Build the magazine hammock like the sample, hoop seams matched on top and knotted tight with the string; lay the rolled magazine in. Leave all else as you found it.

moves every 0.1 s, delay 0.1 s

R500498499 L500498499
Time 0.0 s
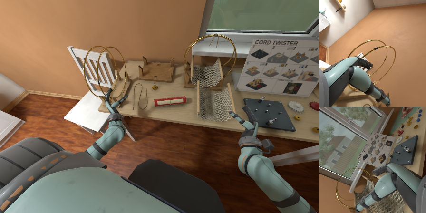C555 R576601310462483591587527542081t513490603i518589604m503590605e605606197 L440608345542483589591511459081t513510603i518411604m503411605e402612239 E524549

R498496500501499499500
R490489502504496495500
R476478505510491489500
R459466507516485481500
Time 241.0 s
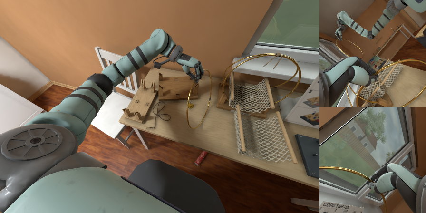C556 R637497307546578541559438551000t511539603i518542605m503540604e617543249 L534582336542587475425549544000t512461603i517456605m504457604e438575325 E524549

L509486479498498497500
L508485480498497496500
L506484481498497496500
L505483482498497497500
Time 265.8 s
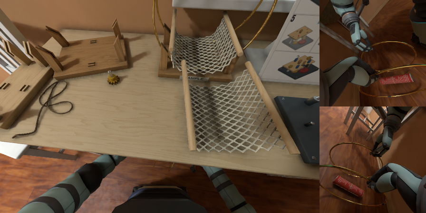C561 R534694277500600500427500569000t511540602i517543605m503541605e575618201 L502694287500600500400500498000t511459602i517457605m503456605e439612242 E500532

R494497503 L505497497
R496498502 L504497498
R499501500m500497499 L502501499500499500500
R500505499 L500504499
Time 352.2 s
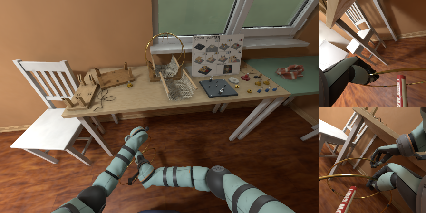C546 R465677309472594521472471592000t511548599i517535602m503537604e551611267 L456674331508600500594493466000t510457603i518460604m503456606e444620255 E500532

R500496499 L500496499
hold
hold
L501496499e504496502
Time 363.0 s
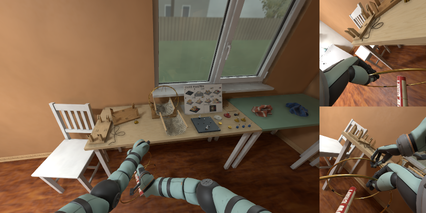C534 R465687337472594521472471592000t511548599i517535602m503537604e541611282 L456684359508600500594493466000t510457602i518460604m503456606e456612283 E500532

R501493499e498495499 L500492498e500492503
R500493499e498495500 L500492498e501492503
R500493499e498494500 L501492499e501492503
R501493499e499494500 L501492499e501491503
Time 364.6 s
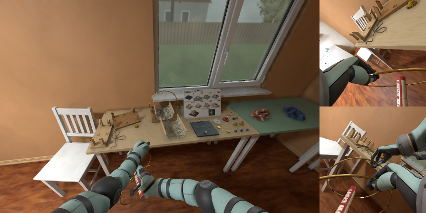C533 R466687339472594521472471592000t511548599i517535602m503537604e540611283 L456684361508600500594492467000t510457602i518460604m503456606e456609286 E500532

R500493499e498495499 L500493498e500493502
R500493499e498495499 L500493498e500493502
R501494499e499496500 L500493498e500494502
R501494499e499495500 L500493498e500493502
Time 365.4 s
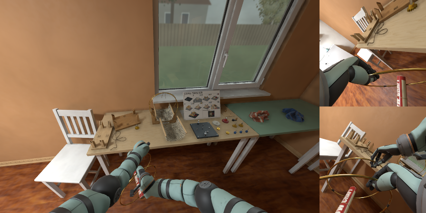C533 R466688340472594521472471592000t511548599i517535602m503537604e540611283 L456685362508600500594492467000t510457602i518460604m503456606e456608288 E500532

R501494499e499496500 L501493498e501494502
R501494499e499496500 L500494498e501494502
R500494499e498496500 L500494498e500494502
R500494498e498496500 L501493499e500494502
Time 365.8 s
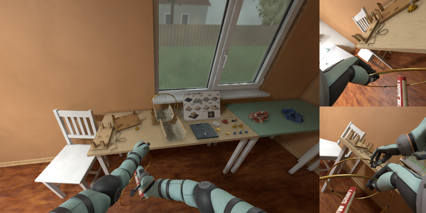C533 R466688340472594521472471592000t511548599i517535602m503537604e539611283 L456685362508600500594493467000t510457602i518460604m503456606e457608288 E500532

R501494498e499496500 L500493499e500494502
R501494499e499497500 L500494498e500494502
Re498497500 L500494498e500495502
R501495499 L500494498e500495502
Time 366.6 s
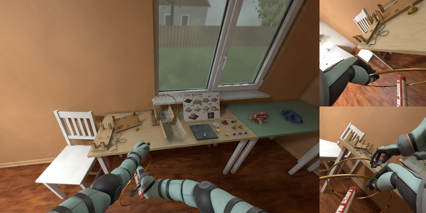C533 R466688340472594521472471592000t511548599i517535602m503537604e539611283 L456685363508600500594492467000t510457602i518460604m503456606e457607289 E500532

R501495498 L500494498e500495501
R501495498 L500495498e500495502
L500495498e500495502
R501496499 L500495498e500496501
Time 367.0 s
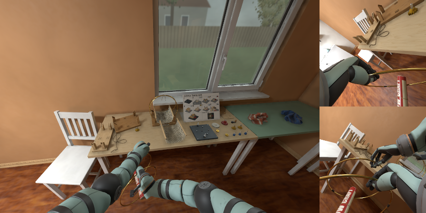C533 R466688340472594521472471592000t511548599i517535602m503537604e539611283 L456685363508600500594493467000t510457602i518460604m503456606e457607289 E500532

R501495499 L501495498e501496501
R500495499 L501495498e501496501
R500495499 L500495498e500496502
L500495498e500496502
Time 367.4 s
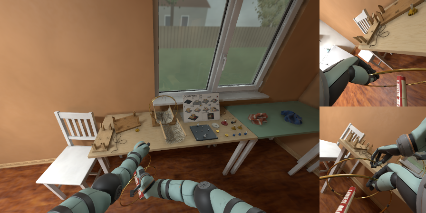C533 R465688341472594521472471592000t511548599i517535602m503537604e539611283 L456685363508600500594492467000t510457602i518460604m503456606e457607289 E500532

R501496498 L500495498e500496501
R501496498 L500495498e500497501
R501496499 L501495498e500497502
R501496499 Le500497502
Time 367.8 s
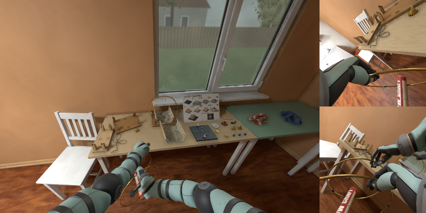C533 R466688341472594521472471592000t511548599i517535602m503537604e539611283 L456685363508600500594492467000t510457602i518460604m503456606e457607289 E500532

L500496499
R500496499 L500495499e500497501
L500495498e500497501
R501496498
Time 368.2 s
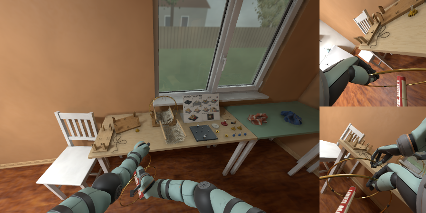C533 R465688341472594521472471592000t511548599i517535602m503537604e539611283 L456685363508600500594492467000t510457602i518460604m503456606e457606290 E500532

L500496498
R501497499
hold
L500496498
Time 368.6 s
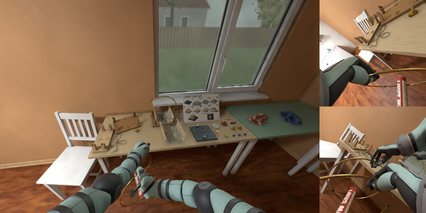C533 R466688341472594521472471592000t511548599i517535602m503537604e539611283 L456685363508600500594492467000t510457602i518460604m503456606e457606290 E500532

Le500497501
hold
hold
hold
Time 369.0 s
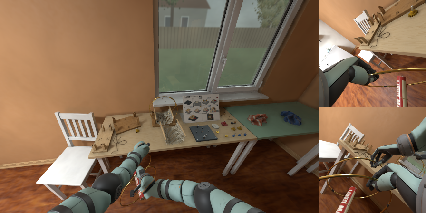C533 R466688341472594521472471592000t511548599i517535602m503537604e539611283 L456685363508600500594493467000t510457602i518460604m503456606e457606290 E500532

hold
R500496499 L500496498
R500495499 L500495498
R500495499501499500500 L500495498
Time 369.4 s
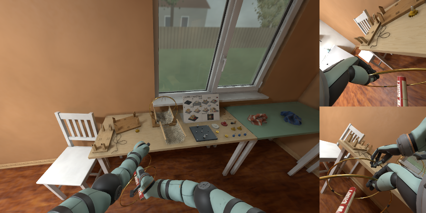C533 R465688341472594521472471592000t511548599i517535602m503537604e539611283 L456685363508600500594492467000t510457602i518460604m503456606e457607289 E500532

R501495498 L500494498
R500494498501499501500 L499493498
R500492499 L498492498500499500500e495503498
R500491499501499501500 L498491498e494503499
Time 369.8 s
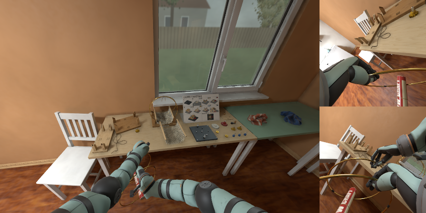C533 R465686341471593522471470591000t511548599i517535602m503537604e540611284 L455684363508600500594492467000t510457602i518460604m503456606e457609288 E500532

R499490499501499501500 L498490498501499500500e496504498
R498489499502499502500 L497488498501498501500e497504497
R498488499502498502500 L497487498500498501500e497503497
R499487499502498502500 L497486498500498500500e496504497
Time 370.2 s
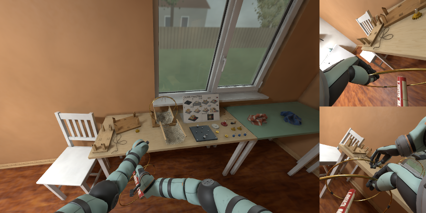C533 R464683341469592523470467590000t511548599i517535602m503537604e542610285 L454680363507600501595493469000t510457602i518460604m503456606e455611286 E500532

R498485499502498502500 L496485497500498500500e496504497
R498484499502498502500 L496484497500498500500e495503497
R497483499502498502500 L496483497500498500500e494502499
R497482499503498503500 L495483497500498501500e493502499
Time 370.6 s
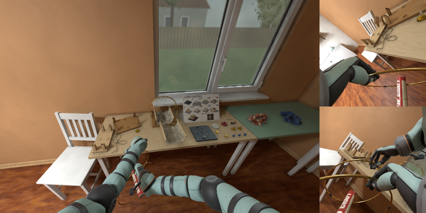C533 R463678341466591524469465588000t511548599i517535602m503537604e545609287 L453675362508600501596493472000t510457602i518460604m503456606e453613284 E500532

R497482499503497503500 L495481498501497501500e493501500
R497481499503497503500 L495480498e493501501
R497479500503497503500 L495479499500497500500e493499502
R497478500503497503500 L495478499500497500500e496499503
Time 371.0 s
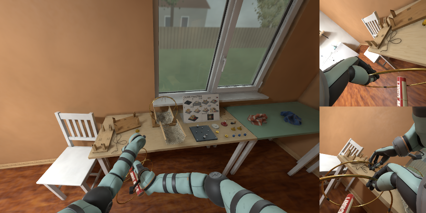C533 R461670341461588527467459585000t511548599i517535602m503537604e549608290 L450667362507600502597494476000t510457602i518460604m503456606e449615283 E500532

R497477500503497503500 L495477499500498500500
R497477500503498503500 L495477499500498501500
R497477501503498504500 L495477499500497501500e499496504
R497477502503497504500 L496477500e496495506
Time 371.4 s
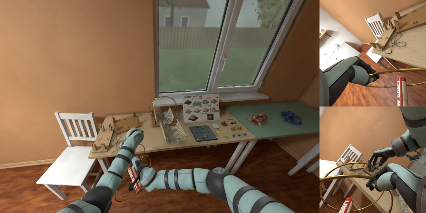C533 R459661342456585529466454582000t511548599i517535602m503537604e552605292 L448658362507600502598494479000t510457602i518460604m503456606e449615283 E500532

R496477502503497503500 L496477501500498500500e498495506
R497478501502498503500 L495477501500498500500e501495506
R498478501502499503500 L496477501500498501500e503494506
R498478502502498503500 L497478500500498501500
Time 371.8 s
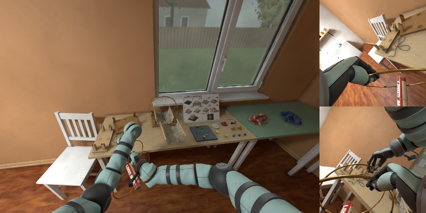C533 R458653343451582530465450579000t511548599i517535602m503537604e555602295 L446650363507600502598494482000t510457602i518460604m503456606e448614285 E500532

R498479502502498503500 L497480500500498500500
R498481501502499503500e501492505 L497481500500498500500e499494507
R498482501502499502500 L497482500e496493507
R498483501502498502500 L497483500500499500500e498494506
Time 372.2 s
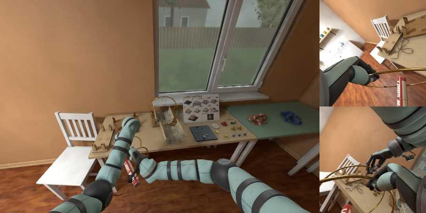C533 R456643345447578532466445576000t511548599i517535602m503537604e556599297 L444641364507600503599494485000t510457602i518460604m503456606e449612287 E500532

R498484500502498502500 L497484500500498500500e501494506
R499486500502499502500 L498485500
R499486501502499502500 L499485500
R499487500 L499488499500499501500
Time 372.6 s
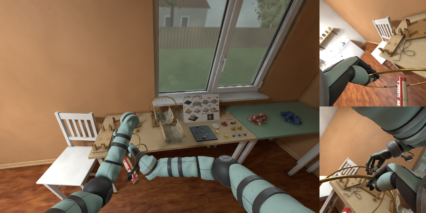C533 R455638346444576533465442574000t511548599i517535602m503537604e557597298 L442635365507600503599494487000t510457602i518460604m503456606e449610288 E500532

R499489499501499501500 L499489499
R500491499 L500490499
R500492500500500501500 L500492499
R500493500500500501500 L499493499501499500500
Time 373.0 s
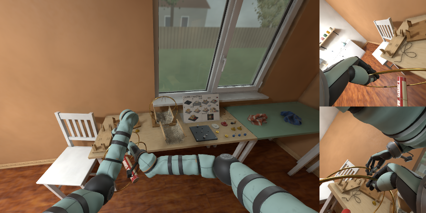C533 R454634346443575533465441573000t511548599i517535602m503537604e558596299 L442632365506600503599494488000t510457602i518460604m503456606e450608289 E500532

R500494499501499501500 L499494499
L500495499
R500496498
hold
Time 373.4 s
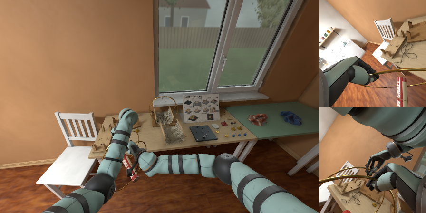C533 R454633346442574533466440572000t511548599i517535602m503537604e558595299 L441631365506600503599494489000t510457602i518460604m503456606e450608290 E500532

L501497498
R501498499
hold
hold
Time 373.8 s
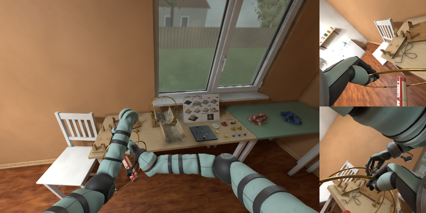C533 R454633346442574533466440572000t511548599i517535602m503537604e558595299 L441631365506600503599494489000t510457602i518460604m503456606e450608290 E500532

hold
hold
hold
hold
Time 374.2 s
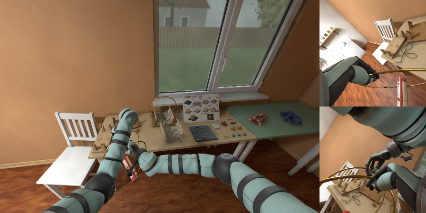C533 R454633346442574533466440572000t511548599i517535602m503537604e558595299 L441631365506600503599494489000t510457602i518460604m503456606e450608290 E500532

hold
hold
hold
hold
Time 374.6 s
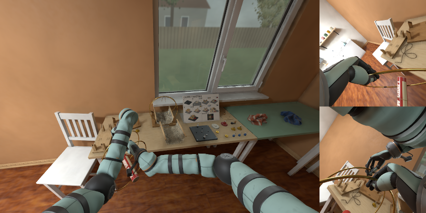C533 R454633346442574533466440572000t511548599i517535602m503537604e558595299 L441631365506600503599494489000t510457602i518460604m503456606e450608290 E500532

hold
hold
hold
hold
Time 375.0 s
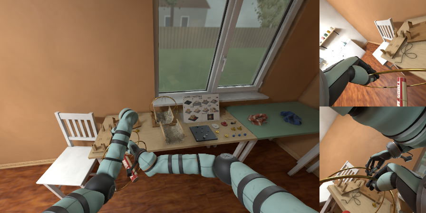C533 R454633346442574533466440572000t511548599i517535602m503537604e558595299 L441631365506600503599494489000t510457602i518460604m503456606e450608290 E500532

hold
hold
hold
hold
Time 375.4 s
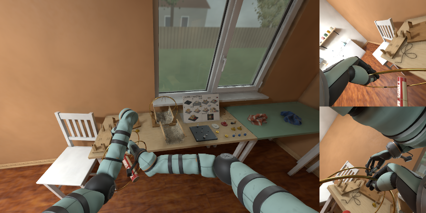C533 R454633346442574533466440572000t511548599i517535602m503537604e558595299 L441631365506600503599494489000t510457602i518460604m503456606e450608290 E500532

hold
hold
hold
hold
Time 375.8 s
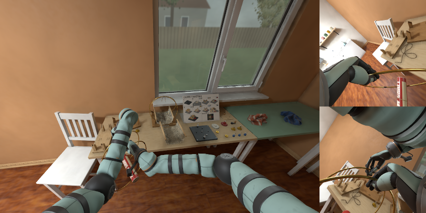C533 R454633346442574533466440572000t511548599i517535602m503537604e558595299 L441631365506600503599494489000t510457602i518460604m503456606e450608290 E500532

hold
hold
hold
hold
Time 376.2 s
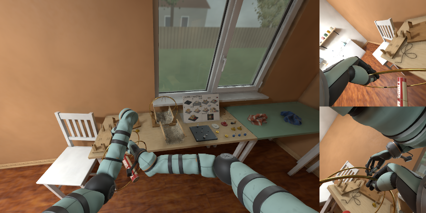C533 R454633346442574533466440572000t511548599i517535602m503537604e558595299 L441631365506600503599494489000t510457602i518460604m503456606e450608290 E500532

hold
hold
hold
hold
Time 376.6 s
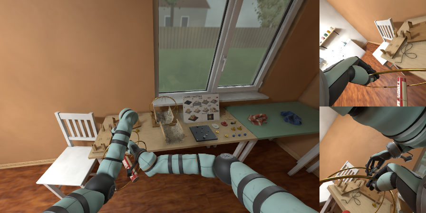C533 R454633346442574533466440572000t511548599i517535602m503537604e558595299 L441631365506600503599494489000t510457602i518460604m503456606e450608290 E500532

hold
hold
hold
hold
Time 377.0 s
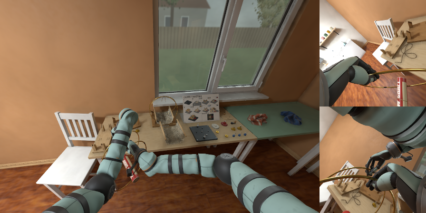C533 R454633346442574533466440572000t511548599i517535602m503537604e558595299 L441631365506600503599494489000t510457602i518460604m503456606e450608290 E500532

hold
B501501499
B502502498
B503502497
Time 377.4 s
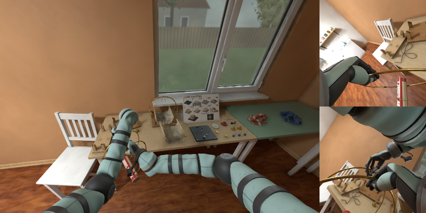C533 R454632347441574533466440572000t511548599i517535602m503537604e557595300 L441631365506600503599494489000t510457602i518460604m503456606e450608290 E500532

B504503496
B504504495
B505504494
L500497498500500500500 B505505494
